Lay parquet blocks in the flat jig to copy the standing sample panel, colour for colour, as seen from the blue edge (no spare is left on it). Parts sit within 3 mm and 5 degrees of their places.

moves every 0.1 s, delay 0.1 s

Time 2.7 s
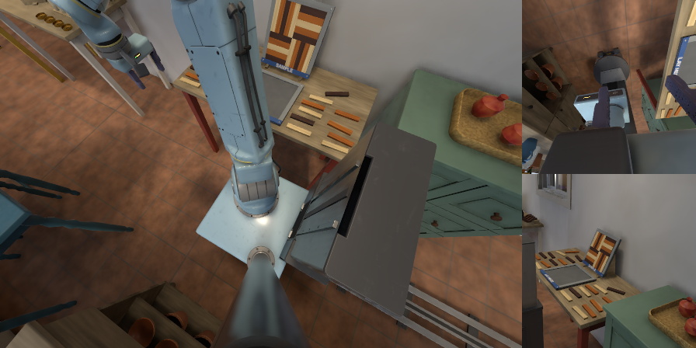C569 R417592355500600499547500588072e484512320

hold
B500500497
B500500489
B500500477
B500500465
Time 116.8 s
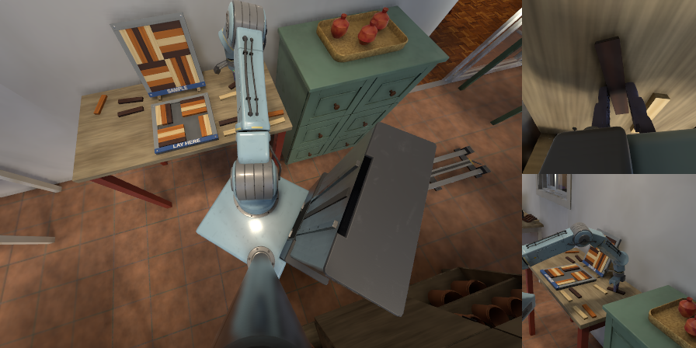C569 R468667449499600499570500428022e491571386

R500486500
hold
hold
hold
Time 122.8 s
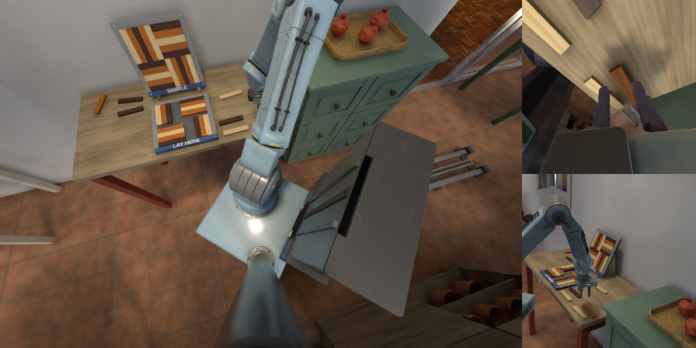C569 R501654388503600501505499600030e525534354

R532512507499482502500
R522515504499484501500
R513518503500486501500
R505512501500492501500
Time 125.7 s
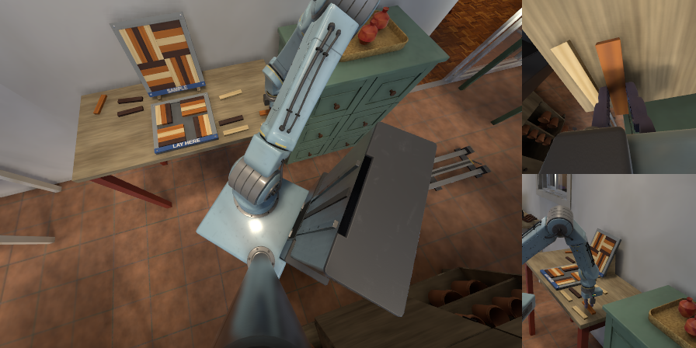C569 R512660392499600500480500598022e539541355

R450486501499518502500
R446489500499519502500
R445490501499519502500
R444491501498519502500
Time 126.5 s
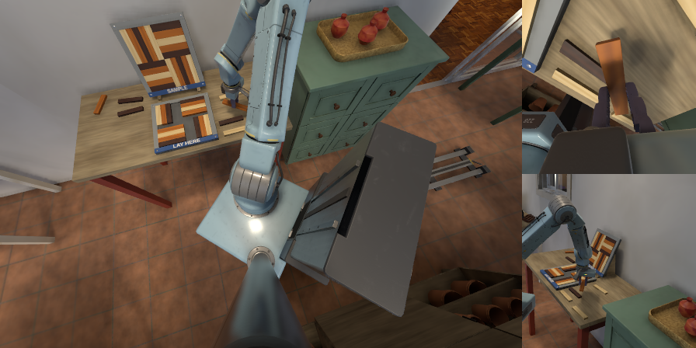C569 R468651392494600497535505594022e511536361

R444498501498518502500
R444498501498519502500
R445499501498519502500
R444500501498519502500
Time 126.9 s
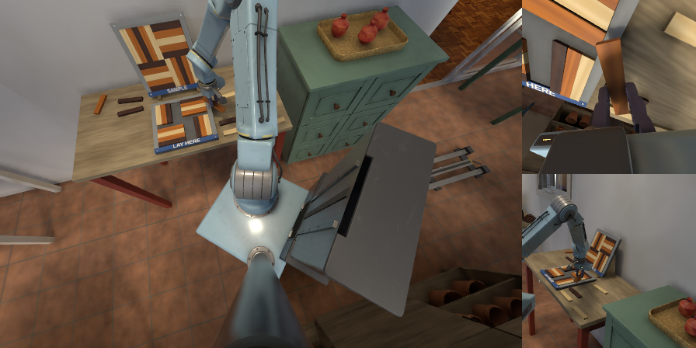C569 R444650392490599496560509580022e495538365

R444502501497518501500e463513507
R446503500497518501500e464515507
R446505501497518502500
R448507501497518502500
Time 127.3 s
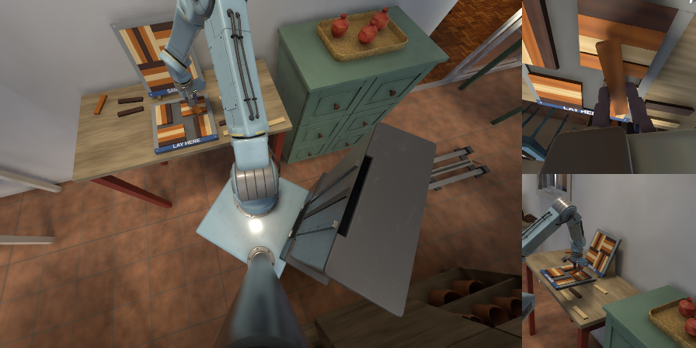C569 R419650392488599495580513559022e478544367

R452510501497519501500
R464513500497516501500
R475515500498513501500
R487516501499508501500
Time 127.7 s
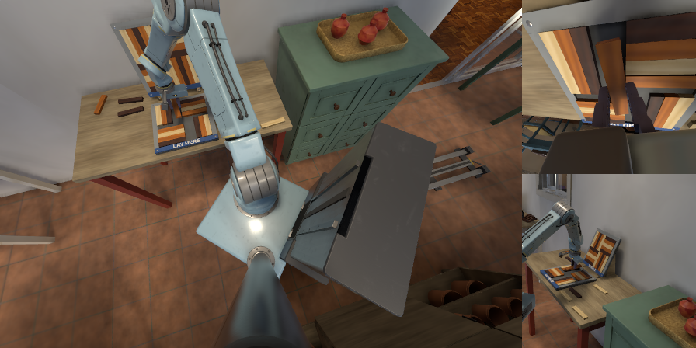C569 R400655393485599494592516535022e463551368

R493516501
R497513502500500500500
R498510501
R496505501
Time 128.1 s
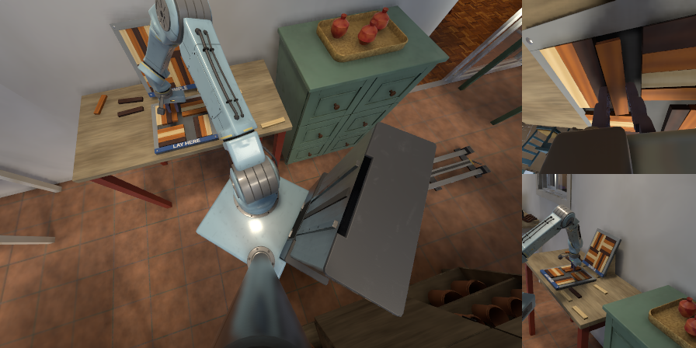C569 R395661393484598494594517529022e458556370

R495501502
hold
R498500500500500500510
R498500500500500500508
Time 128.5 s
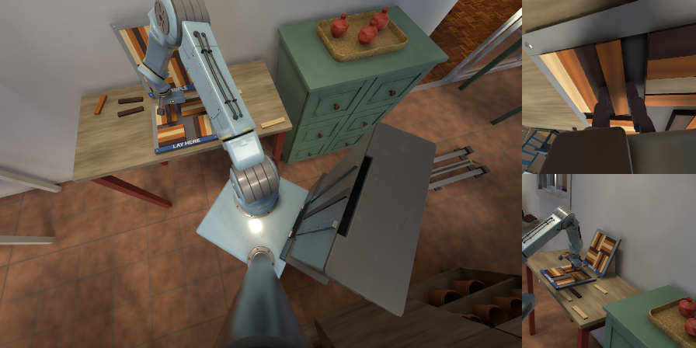C569 R394663394484599494594517529022e456558370

hold
hold
hold
R499499500
R499497500
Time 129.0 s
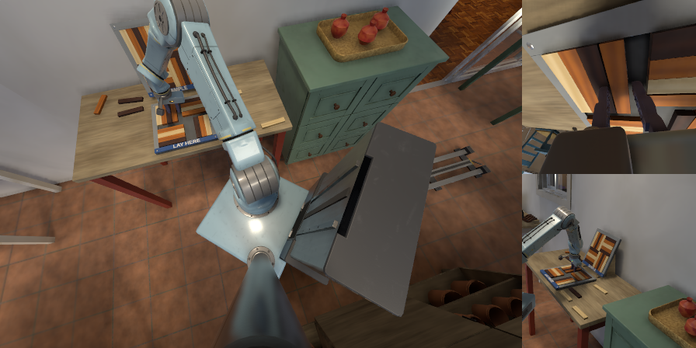C569 R394663394484599494594517529030e456558370

hold
hold
hold
R500492499
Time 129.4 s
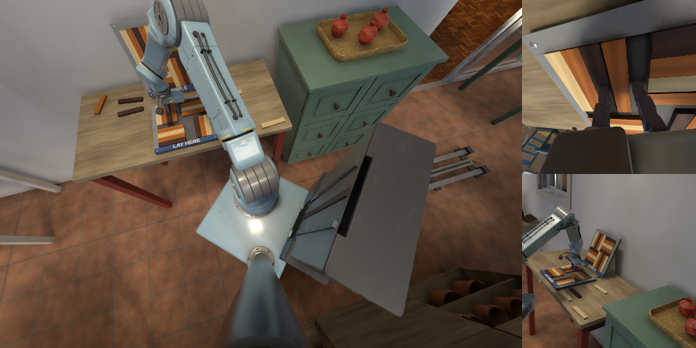C569 R393662394484599494594517529030e456558370

R499485499500499500500
R499485495501493500500
R498489491503486500500
R494490487503482499500
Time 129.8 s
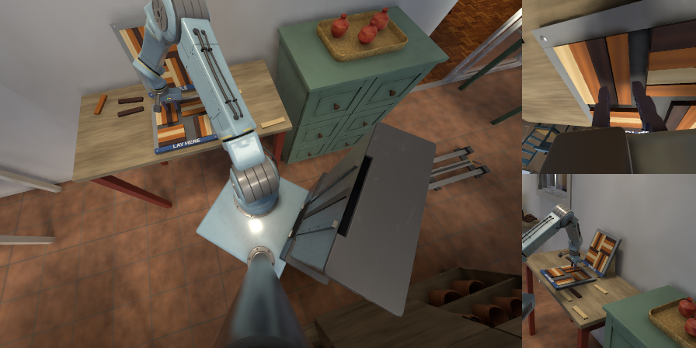C569 R393657393485599494593517533030e457555368

R490490486503481499500e498497496
R486491488503482499500
R483492490503482499500
R478493492503482499500
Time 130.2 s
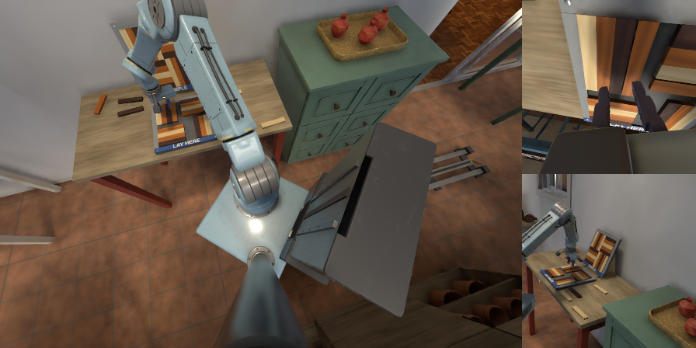C569 R389653387487599495581514557030e456553366

R475495495503482499500
R475498498503482499500
R475500500502481499500
R475501503502481499500
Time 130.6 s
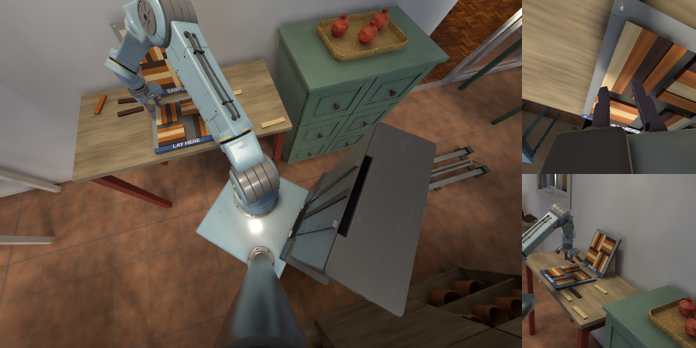C569 R379651385490599496562510578030e450556365

R475502505503482499500
R476503506503483499500
R476505508502482498500
R477506510502482498500
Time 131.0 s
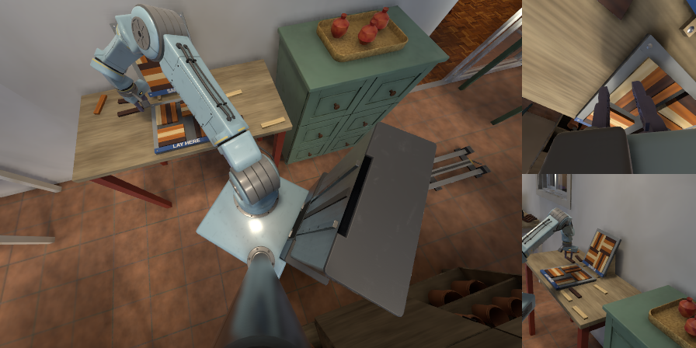C569 R369651387492600497538506592030e441564364

R478507511502482499500
R481507512502482499500
R483508513502482498500
R485509512501482498500
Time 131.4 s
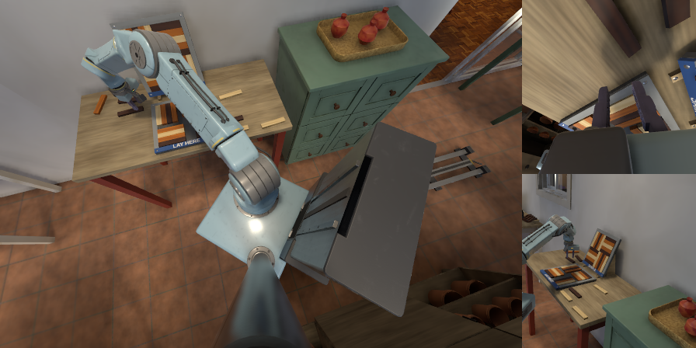C569 R359654392495600498512503599030e432576363

R487509512501481499500
R490509512501481499500
R492509510501482498500
R496511506501485498500
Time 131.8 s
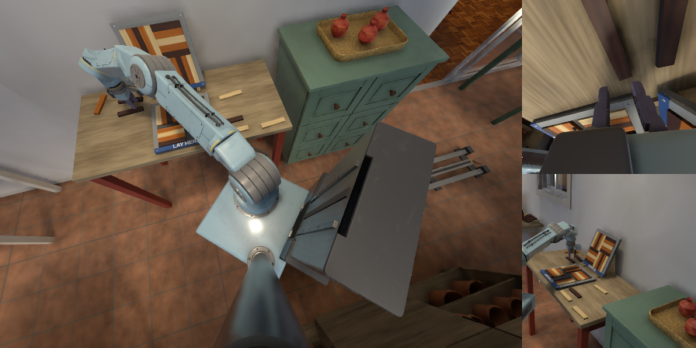C569 R353658397498600498484501599030e425589361

R499511502501487499500
R500507501501492500500
hold
R500500500
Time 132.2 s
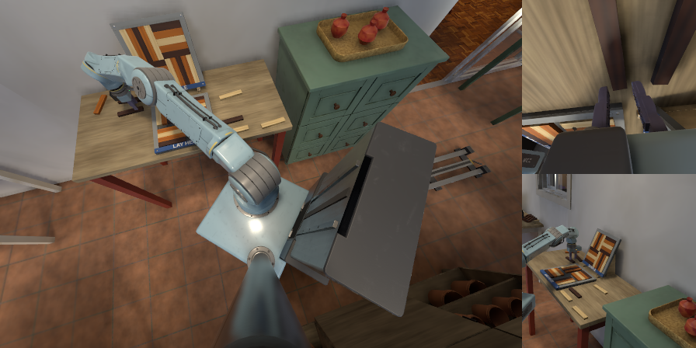C569 R352662398500600499466501594030e422595359

hold
hold
R500508501
R501515501
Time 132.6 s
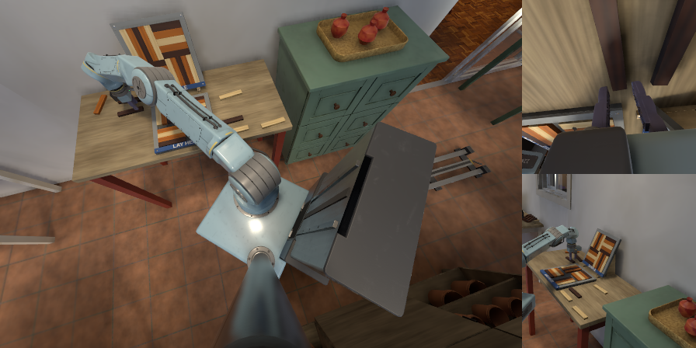C569 R353662398500600499465500594030e422595360

R501514500
R501505500
hold
hold
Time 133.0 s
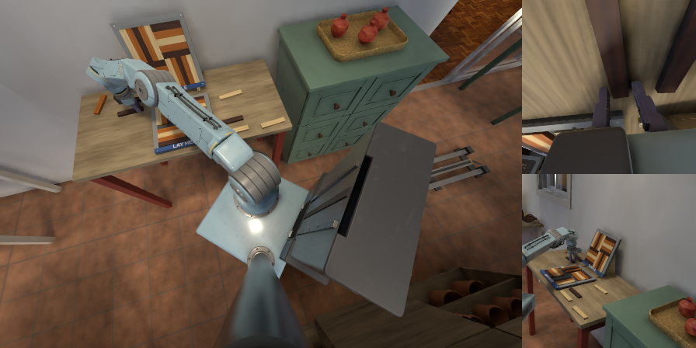C569 R353666399500600499466500594030e422597360

R500500500500500500470
hold
hold
hold
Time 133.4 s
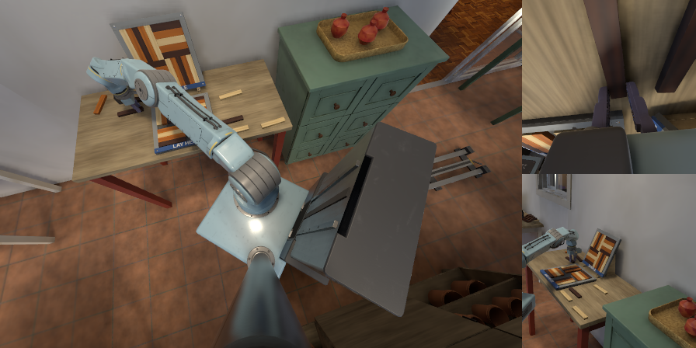C569 R353666399500600499466500594023e422597360

hold
hold
R500499500
R500491500
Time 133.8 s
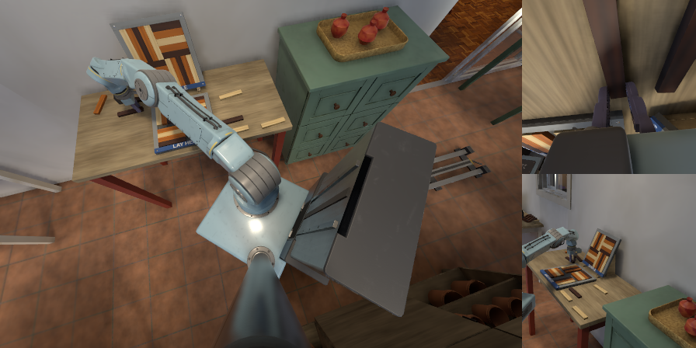C569 R353666399500600499466500594022e422597360

R500483500
R500486500
hold
hold
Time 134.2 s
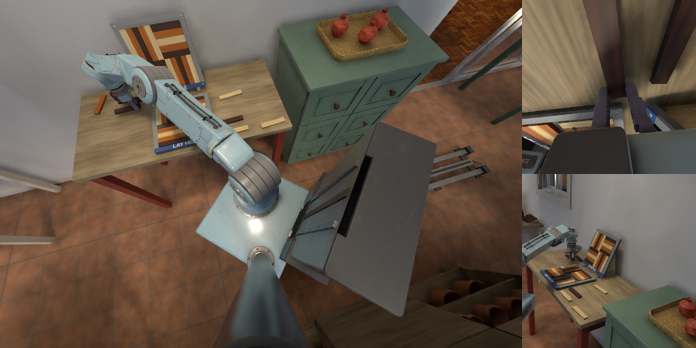C569 R353661399500600499466500594022e422594360

R508491497502500499500e512481507
R516482494504501499500e521462511
R524478492504501500500e526452509
R528483489504500500500e528452506
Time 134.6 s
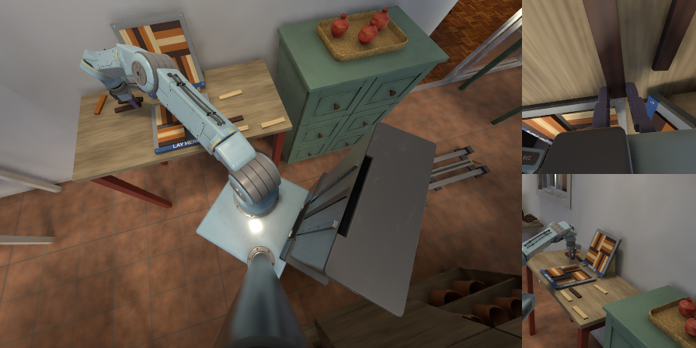C569 R357657397501600503466497594022e427586362

R533484488504500499500e530453503
R537486485504501499500e530456501
R541489483504501499500
R546491482505501499500
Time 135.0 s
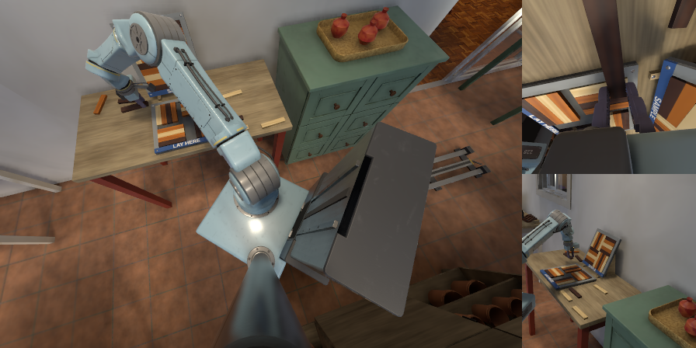C569 R372650391501600510467491594022e440566364

R547493481505501499500
R546497481505501499500
R547501481505500499500
R543505482505500499500e517476488
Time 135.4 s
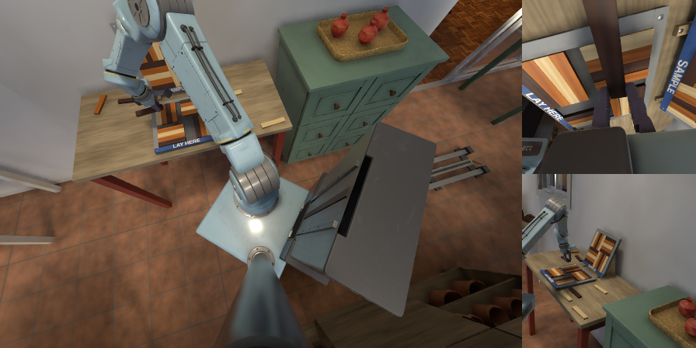C569 R393648383502598518468484593022e452548360

R538509485505501499500
R528515489504501499500
R517518493503501499500
R507513497502500499500
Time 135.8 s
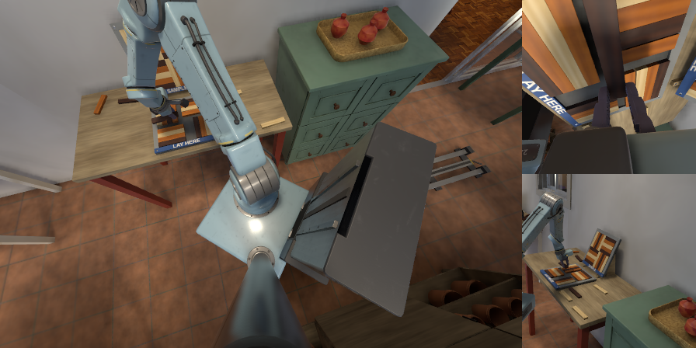C569 R407653378504597525469478592022e456540355

hold
R500500500
hold
R500501500
R500506500
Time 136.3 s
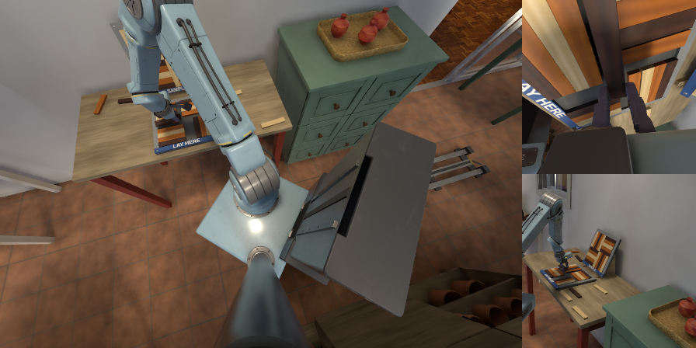C569 R408655377504596526469477592022e454541354

R499511499
R499509498499500500500
R501504497497501499500
R501502499491501497500
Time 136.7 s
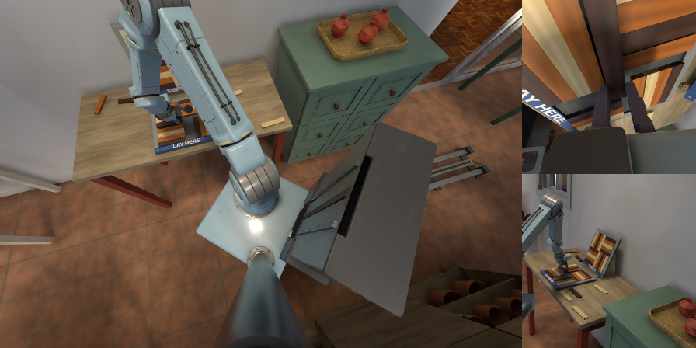C569 R408659377504597525469477592022e453543355

R500503500486502496500
R499504500485502496500
R498504499488501497500
R497503499
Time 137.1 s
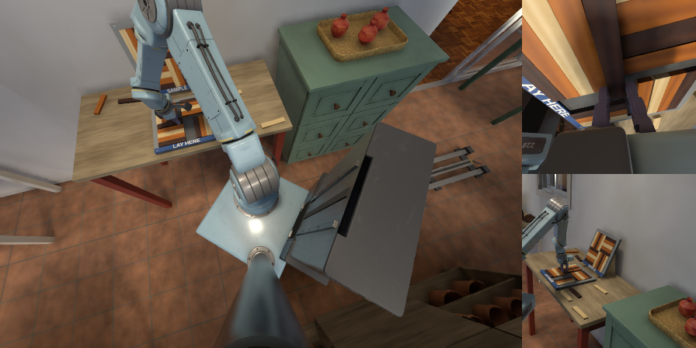C569 R408660376510599509470495595022e456548362

R497503500498501501500
R499504500498500504500
R500506501498500506500
R500505500
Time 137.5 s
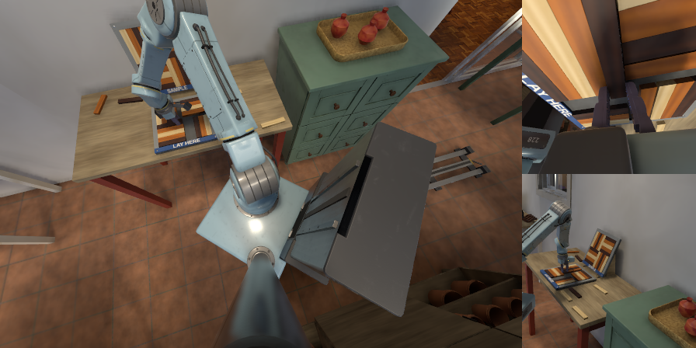C569 R407661376509600502470501596022e458551366

R500502499500500501510
R500501500500500500508
R500500500
hold
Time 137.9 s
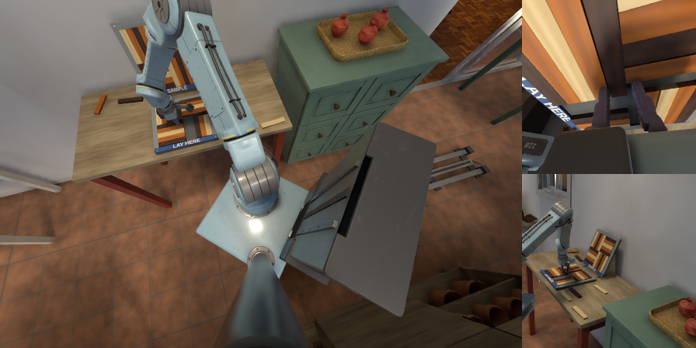C569 R407662376505600501471500596032e459551367

hold
R500499499
R501497499
hold
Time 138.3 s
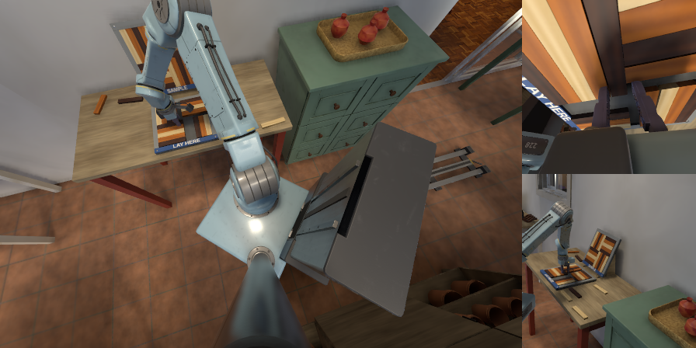C569 R407662376505600501471500596030e459551366

R500499500
hold
hold
R500495500
R502489501
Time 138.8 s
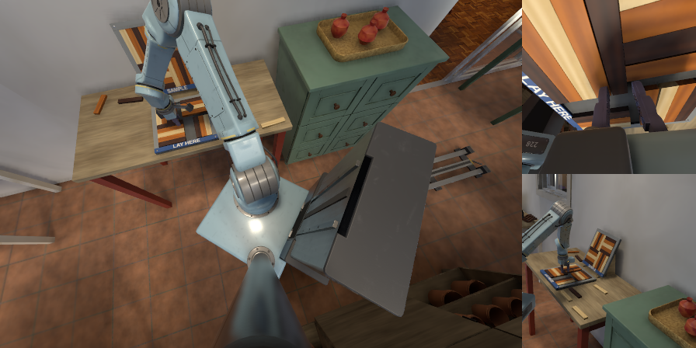C569 R407662376505600501471500596030e460551366

R510484509500499501500
R521483518499498501500e527491504
R531484526499498501500e534492507
R537488531499498501500e536494508
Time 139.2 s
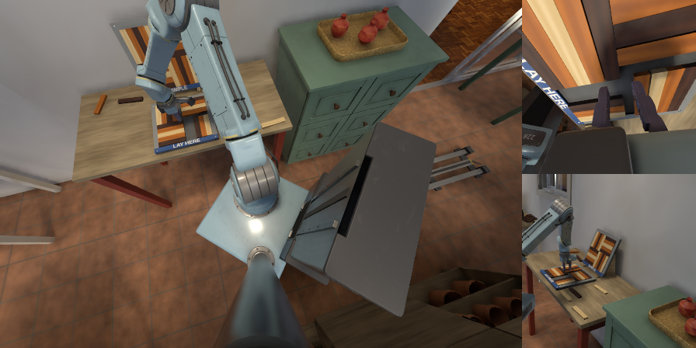C569 R412655380504600501470500595030e466547366

R539492534e536497508
R541495537500498500500e536500508
R541498536500498500500
R541501536500498501500
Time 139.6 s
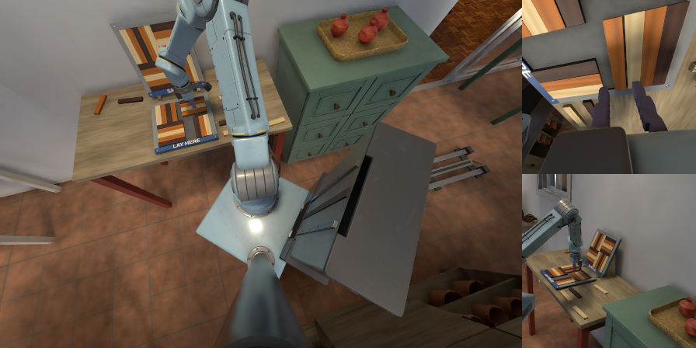C569 R428652394503600500467501594030e482545370

R541504535500498501500
R541507535500498501500
R538511532499498501500
R533514529500498501500e524518512
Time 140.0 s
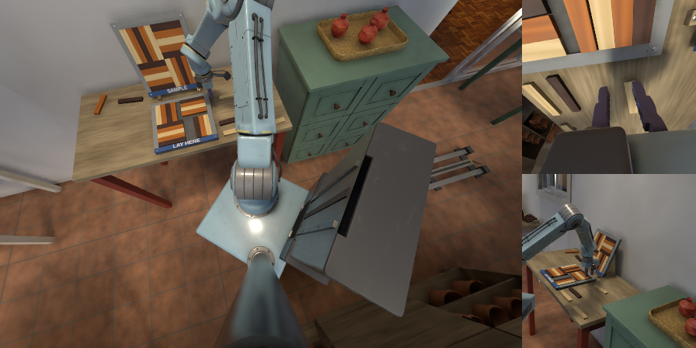C569 R446653409501600500464500593030e495548373

R525520521500498500500e517519512
R514521512
R505514505500499500500
hold
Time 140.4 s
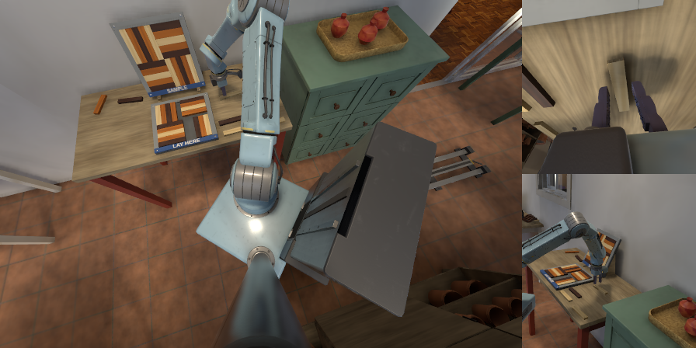C569 R456660419500600499462501592030e502556378

R500500500
hold
R500502500
R501508500
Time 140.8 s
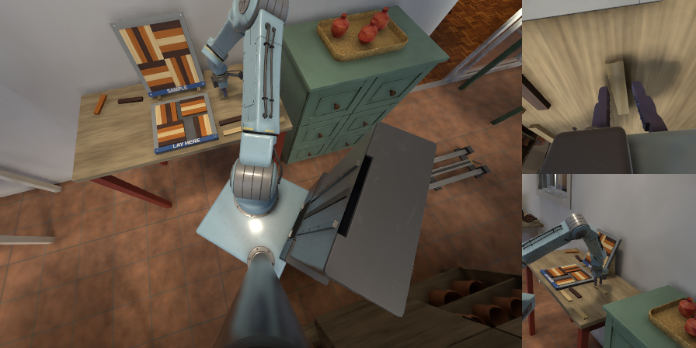C569 R457662419500600499461501592030e502557379

R501514501
R500512501
R500505500
hold
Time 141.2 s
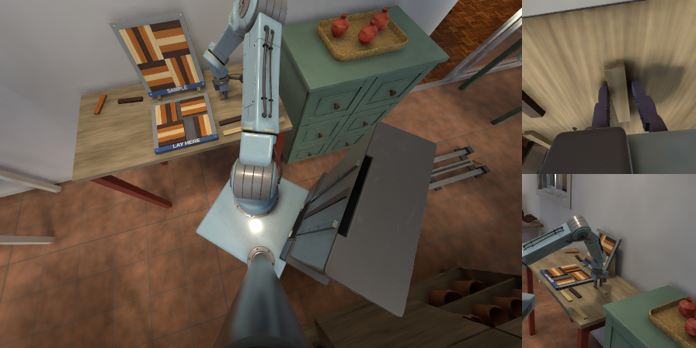C569 R457666419500600499461501592030e502559380

hold
R500500500500500500470
hold
hold
hold
